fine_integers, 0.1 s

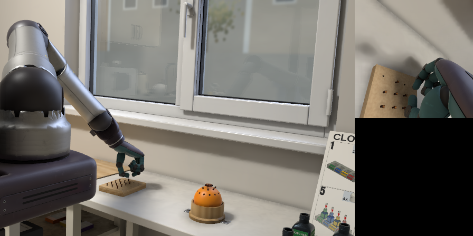R 609 225 38, -5 -17 -98, 95 -31 0, 3, tips 18 34 107, 19 60 108, 7 43 74, -10 40 66, -21 39 59. Base. Camera -366 -612 410, 82 56 -12, 56 -82 5
60933,22476,3828,24529,17787,-2177,275,1785,3379,10660,1866,5972,10780,658,4336,7438,-974,4043,6628,-2120,3938,5944,0,0,0

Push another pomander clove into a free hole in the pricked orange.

60901,22394,2936,24532,17786,-2180,304,1787,3387,10660,1883,5925,10760,657,4346,7370,-976,4032,6591,-2098,3931,5949,-4,6,-1
